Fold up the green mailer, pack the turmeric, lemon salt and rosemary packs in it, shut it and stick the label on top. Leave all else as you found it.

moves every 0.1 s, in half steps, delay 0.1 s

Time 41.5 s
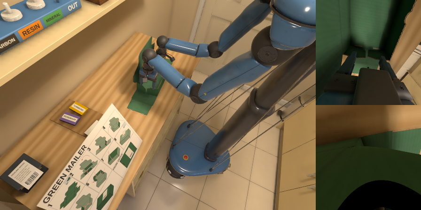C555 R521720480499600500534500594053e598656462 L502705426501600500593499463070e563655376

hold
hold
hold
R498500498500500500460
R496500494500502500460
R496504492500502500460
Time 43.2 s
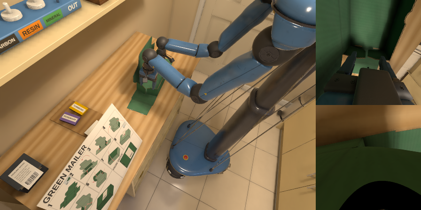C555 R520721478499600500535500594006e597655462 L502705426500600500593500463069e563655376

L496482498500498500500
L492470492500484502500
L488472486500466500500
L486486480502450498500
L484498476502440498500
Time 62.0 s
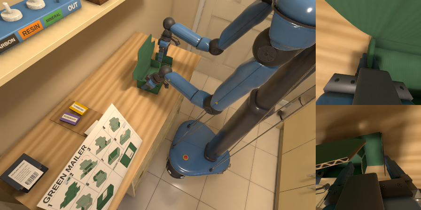C555 R524702490493599484537517591093e600655468 L494718434447583520536500593013e579660365

R494552490500498500500 L500520496500498506500
R504564516500498498500
R507570528504500498500
R507556528510500498500
R506548516510498498500
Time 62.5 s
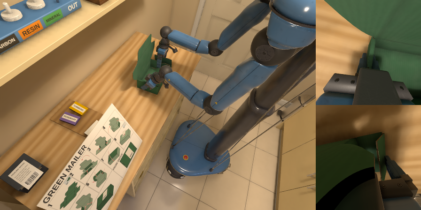C555 R524716490498600491537509592094e600656466 L494718434447583520536501593013e580661365

R500538502508500498500
R494522492
R492506488
R492492486492500504500
R492478486482500508500
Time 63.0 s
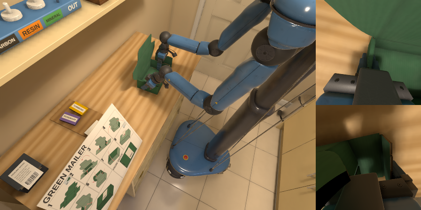C555 R525721492499600497538503593094e600656466 L494718434447583520536501593013e580661365

R492464486470500513500
R492456486462500515500
R490452484452500519500
R490450480446500521500
R487448476444500523500
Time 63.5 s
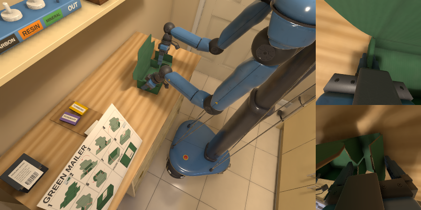C555 R525710491487593467535536587094e601656470 L494718434447583520536501593013e580661365

R485452472446500523500
R483460468451504527500
R483468464455510531500
R481478462461516533500
R481490462465520533500
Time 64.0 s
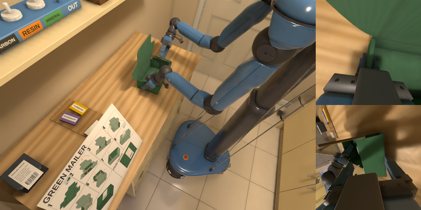C555 R524698487468570436527571565094e604655475 L494718434447583519536501593013e579661365

R481502460469520529500
R481516462474518523500
R483524472482512514500
hold
R498498500
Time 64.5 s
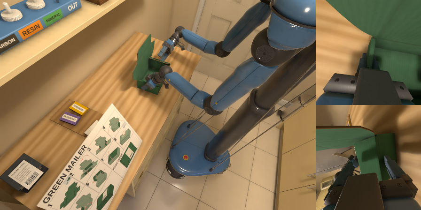C555 R520696480445547431519588544094e613659469 L495718434447583519535501594013e580661365

hold
hold
hold
R496502500
R496502500
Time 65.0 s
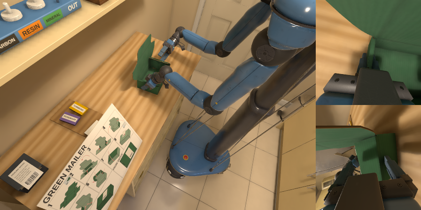C555 R521696480444546431518588544094e613659469 L495718434447583520536501593013e580661365

R496502500
hold
hold
R496506504492498504460
R494508508484498506500
R496514512486498504500
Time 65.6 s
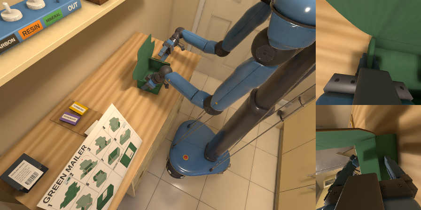C555 R520696480444542429516590540094e612659470 L495718434447583520536501593013e580661365

R498520514490500502500
R498520510498500500500
R496518504506500498500
R494516500514502496500 L498520500
R494514498520504494500
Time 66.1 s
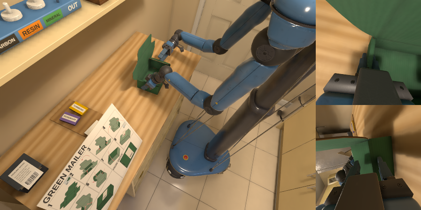C555 R520700483444539427515592537054e610657473 L495718434447583520536501593013e580661365

R490512496524508494500
R486514494532512495500
R476520492554514491500
R470528493578516484500
R474532493584512482500
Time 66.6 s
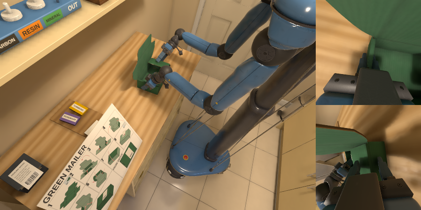C555 R518704481442563448524574563054e616660465 L495718434447583520536501593013e580661365

R478538494580506480500
R482542498570502481500
R488542502558500485500
R496542512540500489500
R504538522522500494500
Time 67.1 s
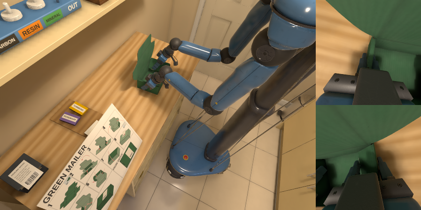C555 R513714480454588511536507593054e618661457 L495718434447583520536501593013e580661365

R504524520508500496500
R502512510
R498504504
hold
R498502502500500500460
R498502504500500500460
R498504506500500500460
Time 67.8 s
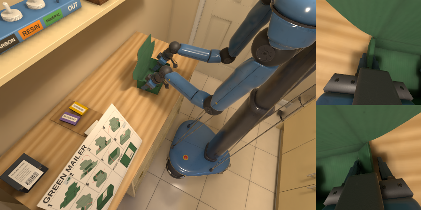C555 R514718483456588516536501593054e618661457 L495718434447583520536501593013e580661365

R498504508
R500502510502502500460
R498502510502500500490
R496504502500498500491
R496502502502500500492
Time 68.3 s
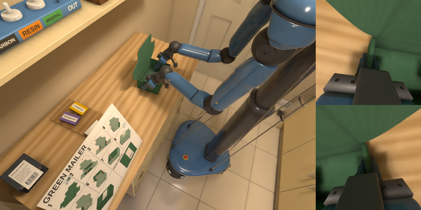C555 R515718485457589516536501593016e618661457 L495718434447583520536501593013e580661365

R496502502502500500492
R496502502500500500493
R498502504500500500491
R498502502500500500493
R498502500500500500493
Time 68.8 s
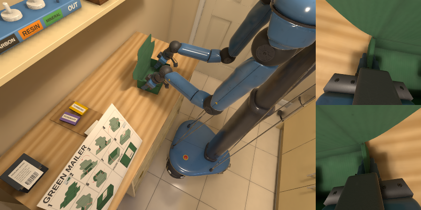C555 R515718485456588516536501593013e618661457 L495718434447583520536501593013e580661365

R496502500500500500494
hold
hold
hold
hold
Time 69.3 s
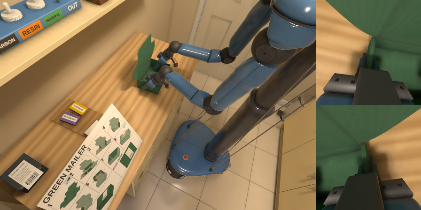C555 R515718485456588517536500593012e618661457 L495718434447583520536501593013e580661365

hold
hold
hold
R498502502510500502509
R498504504520500504500
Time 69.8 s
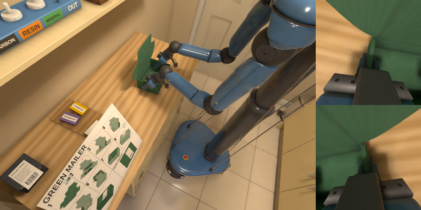C555 R515718485456588517536500593012e618661457 L495718434447582520536501593013e580661365

R500508508528500505500
R500512510536500505500
R502520506528500503509
R502528506522502504509
R502534504518504504509
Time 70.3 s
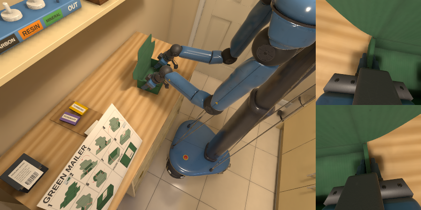C555 R515718486454584529534487593018e620661456 L495718434447583520536501593013e579661365

R502540504514504504509
R504540504512502502509
hold
R504538502508504502509
hold
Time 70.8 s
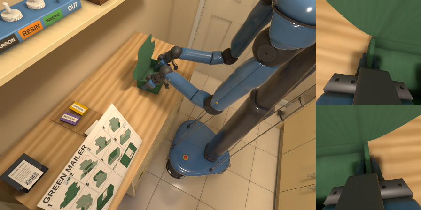C555 R515718487453582533534482593021e620661456 L495718434447583520536501593013e579660365

hold
R504538502
R504540502
R504542502
R504544502
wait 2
R502546502
hold
R494504502500500498500 L494504502500500498500
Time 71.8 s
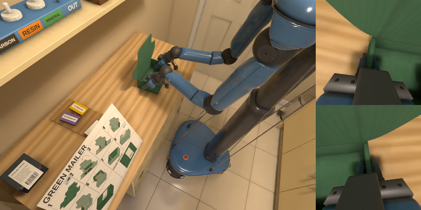C555 R515719487454583532533483593022e620661456 L495718434447583520536501593013e579661365

hold
hold
L500504500
hold
R500508502502500502515 L500504500500500500540
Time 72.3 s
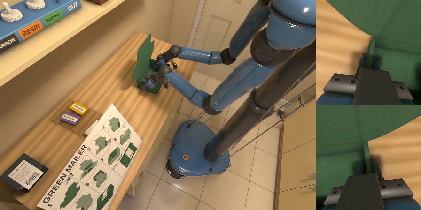C555 R514718487455584531533483593021e619661456 L494718434448583520536500593013e579661365

R500506500498502506500 L502504500498500500540
R502504498492502510500 L504502500496500502540
R504502496488502510500 L504502498496500502540
R506502496486502512500 L506502498496500502532
R510490496488502506500 L510490498496500498500
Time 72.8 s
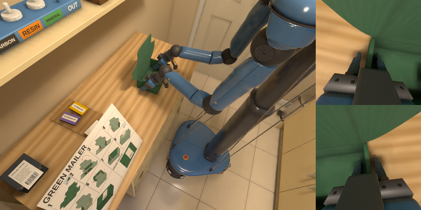C555 R514718486452583528535489593035e621661456 L494717434447583519536502593043e579661365

R518474496492502498500 L514474494498500494500
R522446496492500490500 L518450492498500488500
R532426493490500484500 L524432486498500482500
R550424505490500484500 L523420474498498482500
R573436526492500488500 L517416456498494486500
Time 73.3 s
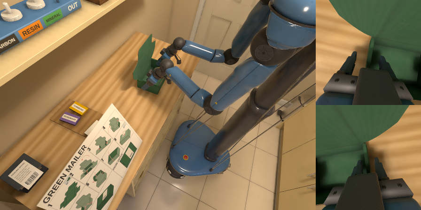C555 R519709485454587520536498593036e624661456 L498709432453587516536503593068e580661364

R589454546496500492500 L507420436500488494500
R597470560 L496428418502486502500
R595480562 L490432408502484504500
R587484558 L488434406502482506500
R567488547 L486434406502482506500
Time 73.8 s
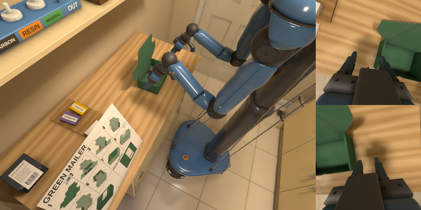C555 R540695496461591516536500593036e634662452 L500688416458590513528500596068e583661359

R547492533 L484436404500482506500
R526496517 L484436404500482508500
L486434406502482508500
L488438412502484506500
L488444420500486506500
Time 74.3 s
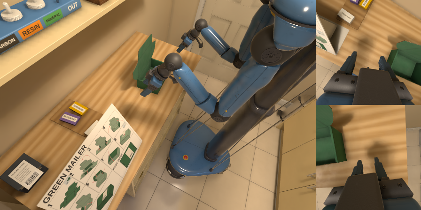C555 R554693505461591516536499593036e638661449 L496668388450586507510498599068e586662356

L491456438500488504500
L493470456500492502500
L496484476500496502500
L498492492
hold
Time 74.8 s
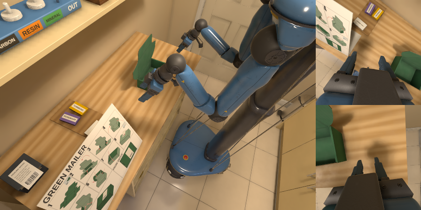C555 R554693505461591516536499593036e638661449 L495658373447584503502497600068e583661356

L500500500
hold
hold
R502500500
R504500500 L504498498
R504498500
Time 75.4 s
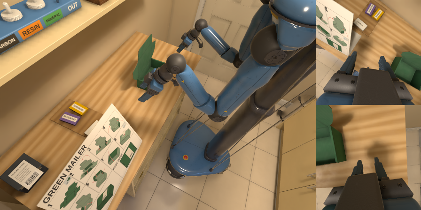C555 R554693505461591516536499593036e638661449 L495657373446584503502497600068e583661356

hold
hold
hold
B500500498
B499500491
B497501480
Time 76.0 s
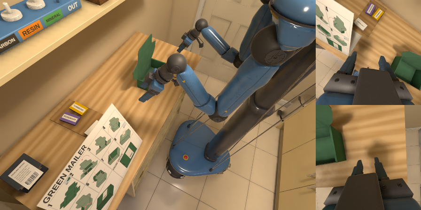C555 R555692505461591516536499593036e638661448 L495657373446584503502497600068e583661356

B496502468
B495503457
B494504447
B492504439
B492504433
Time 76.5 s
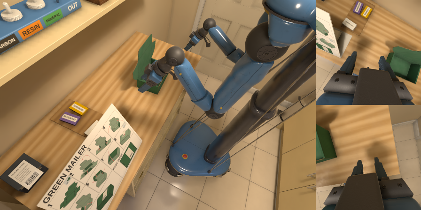C555 R572692512464591521549499587036e647661444 L494657389447584510515497599068e580661361

B491504428
B491505425
B491505424
B492505425
L499500498 B492505428
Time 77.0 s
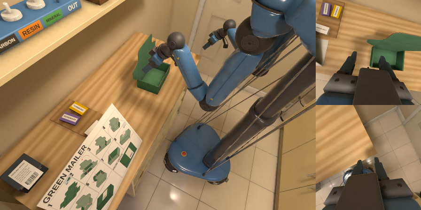C555 R609693519471591530571499571036e662661433 L501657422452584524542497591068e575661371

R500500500 B492505434
B492504440
B494503448
B495502457
B496502468
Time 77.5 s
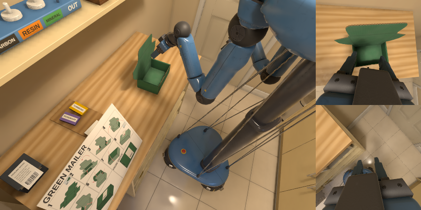C555 R642692515479591537586499551036e673661419 L513657448460584535563497578068e573661381

B497501480
B499501492
hold
hold
hold
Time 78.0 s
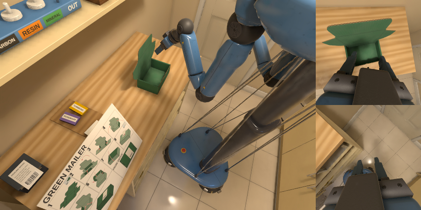C555 R651692513482591538589499545036e675661415 L518657455462584538568497573068e573661383

hold
hold
R501502499 L501502499
R500510500e500512500 L500510500e500512500
R500524500e500526500 L500524500e499526501
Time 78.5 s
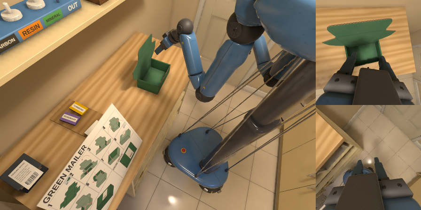C555 R651693513482591538589499545036e675661415 L518657455462584538568497573068e573661383

R500536500e500538500 L500536500e500538500
R500546500e500540497 L499546501e502542496
R500552500e500540497 L500552500e504542493
R500546500e501540499 L500546500e503540494
R500540500e500540500 L501540499e500540500
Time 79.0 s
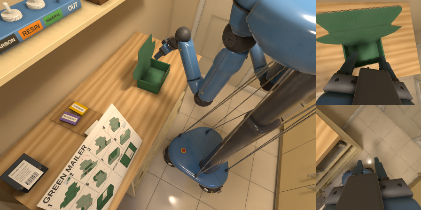C555 R650704513482591538589499545036e675671415 L518668455462584538568497573068e573671382

R500538500e500540500 L500538500e499540501
R499538499e500540500 L500538500e500540500
R500538500e500540500 L500538500e500540500
R500538500e500540500 L500538500e499540501
R500538500e500540500 L500538500e499540501
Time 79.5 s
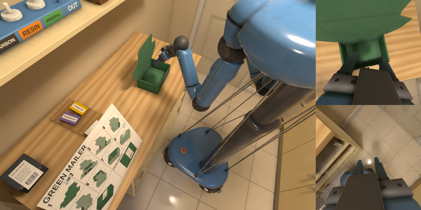C555 R650715513482591538589499545036e675682415 L518680455462584538568497573068e574682382

R501540499e500540500 L501538499e500540500
R501540499e500540500 L500540497e500540500
R500536500e500540500 L499536499e497540503
R500526500e498540504 L500526500e493540510
R500514500e500526503 L500514500e494524508
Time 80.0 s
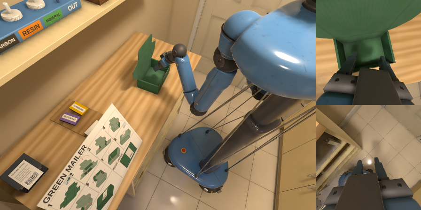C555 R650726513482591538589499545036e675693415 L518690454462584538568497573068e573693382

hold
L500500500
hold
hold
hold
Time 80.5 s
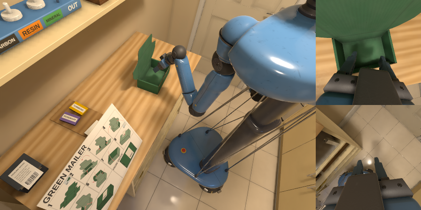C555 R650728513482591538589499545036e675696415 L518692454462584538568497573068e573697383

E510498
E535493
E568486
E596481
E609479
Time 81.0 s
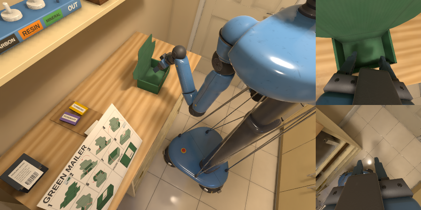C555 R650728513482591538589499545036e675696415 L518692454462584538568497573068e573697383

E602481
E576486
hold
hold
hold
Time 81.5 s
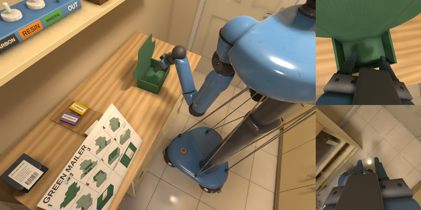C555 R650728513482591538589499545036e675696415 L518692455462584538568497573068e573697383

hold
hold
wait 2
L490500485
L478502467500498500500
L463506442498496498500
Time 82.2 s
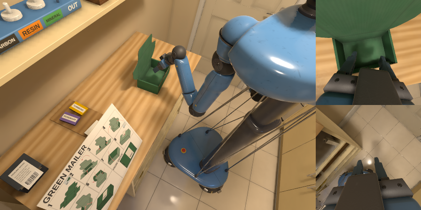C555 R651728513482591538589499545036e675696415 L517692453462584538568497573068e573697383

L450510422498496498500
L440510409498494498500
L435510401498492498500
L431512402498494498500
L427512402496494499500
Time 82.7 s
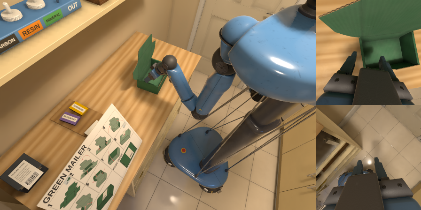C555 R650728513482591538589499545036e675696415 L503695432462586535564497576068e576697379

L418512409496492500500
L411512416498492500500
L404512425498492498500
L397512434496494499500
L389512447496494499500
